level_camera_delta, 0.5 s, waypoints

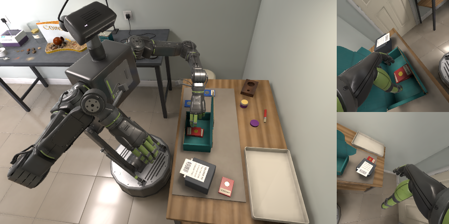R -148 589 348, 0 100 0, 87 0 -49, 96, tips 15 -12 123, 21 106 124, 4 106 125, -13 107 122, -28 104 102. L 58 844 659, 0 100 0, 14 0 99, 76, tips 15 -1 125, 24 -92 126, 6 -92 125, -10 -40 66, -21 -39 60. Base. Camera 1764, -7 76 64, 100 9 0

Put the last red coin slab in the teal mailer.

R500500500 L509500480500511500501t500500500i500500500m500500500r500500500l501500500 B494471551
